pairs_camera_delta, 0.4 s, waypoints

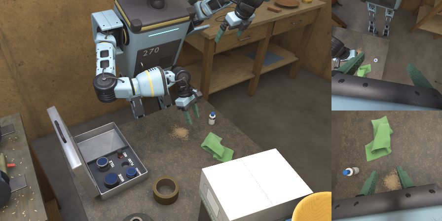R 123 35 1205, 29 86 42, -61 50 -61, 50. L 263 -310 1118, -22 46 86, 85 -33 40, 110. Base. Camera 930, 0 -76 -65

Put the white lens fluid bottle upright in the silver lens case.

R: position x=+79 y=-40 z=+61 rotation rx=+1.0 ry=-8.0 rz=-5.2 | L: position x=+0 y=+0 z=+0 | base forward=+0 left=+0 turn_left=+0.0
